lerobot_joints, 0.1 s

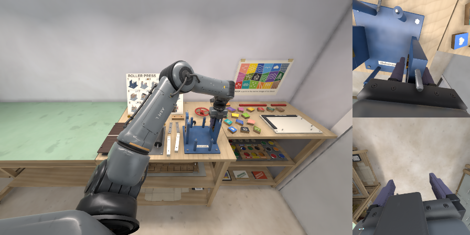R joints -18 139 35 110 -78 45 138, 420 -331 260, 0 0 -100, 0 -100 0, 94. L joints -40 137 -5 69 -47 53 9, 483 634 111, 0 -4 -100, 99 -12 0, 35. Torso joints 558. Base. Head 83 36. Camera 170 86 603, 10 80 -59, 99 -12 0
{"right_j1.pos": -18.1, "right_j2.pos": 138.5, "right_j3.pos": 35.1, "right_j4.pos": 109.9, "right_j5.pos": -78.4, "right_j6.pos": 44.9, "right_j7.pos": 137.9, "right_grip.pos": 100, "left_j1.pos": -39.6, "left_j2.pos": 137.2, "left_j3.pos": -5.1, "left_j4.pos": 68.8, "left_j5.pos": -46.5, "left_j6.pos": 52.8, "left_j7.pos": 9.5, "left_grip.pos": 37, "t1.pos": 558.4, "forward.pos": 0.0, "left.pos": 0.0, "turn_left.pos": 0.0, "pan.pos": 83.0, "tilt.pos": 36.5}

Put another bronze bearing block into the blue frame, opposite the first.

{"right_j1.pos": -18.1, "right_j2.pos": 138.5, "right_j3.pos": 35.1, "right_j4.pos": 109.9, "right_j5.pos": -78.5, "right_j6.pos": 44.9, "right_j7.pos": 137.8, "right_grip.pos": 100, "left_j1.pos": -37.5, "left_j2.pos": 139.7, "left_j3.pos": -7.1, "left_j4.pos": 67.1, "left_j5.pos": -48.1, "left_j6.pos": 57.0, "left_j7.pos": 7.8, "left_grip.pos": 37, "t1.pos": 558.5, "forward.pos": -0.1, "left.pos": 0.0, "turn_left.pos": 0.0, "pan.pos": 82.9, "tilt.pos": 36.5}
